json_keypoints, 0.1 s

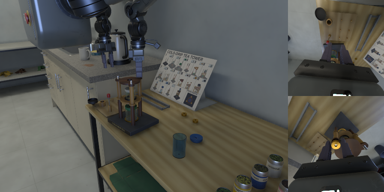R 342 -5 1009, 0 0 -100, -53 -85 0, 34. L 294 236 1006, -1 -17 -98, 100 -9 0, 28. Base. Camera -192 -880 1312, 50 78 -38, 84 -55 -2
{"right": {"points": [342.0, -4.9, 1128.9, 356.2, 18.1, 1009.0, 328.0, -27.4, 1008.9]}, "left": {"points": [295.3, 256.7, 1124.5, 317.9, 233.7, 1006.4, 269.6, 237.8, 1006.3]}, "base": [0.0, 0.0, 0.000]}

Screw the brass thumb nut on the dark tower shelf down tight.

{"right": {"points": [342.1, -4.9, 1129.9, 344.3, 22.0, 1010.0, 339.9, -31.4, 1009.9]}, "left": {"points": [295.4, 256.8, 1124.5, 318.0, 233.8, 1006.4, 269.7, 238.0, 1006.3]}, "base": [0.1, 0.0, 0.000]}
